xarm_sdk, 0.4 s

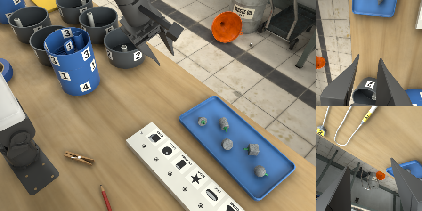R 340 -299 119, 44 7 -89, -68 68 -28, 75. L 410 197 150, 31 -18 -93, -91 23 -35, 36. Camera 83 -119 539, 44 45 -78, 71 -70 0
right.set_servo_cartesian([340.2, -298.6, 119.3, -162.4, 20.3, -128.8])
right.set_gripper_position(850)
left.set_servo_cartesian([410.1, 197.1, 149.7, -159.5, -5.1, -106.1])
left.set_gripper_position(408)

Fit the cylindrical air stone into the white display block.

left.set_servo_cartesian([420.8, 168.1, 147.8, -158.4, -2.3, -122.7])
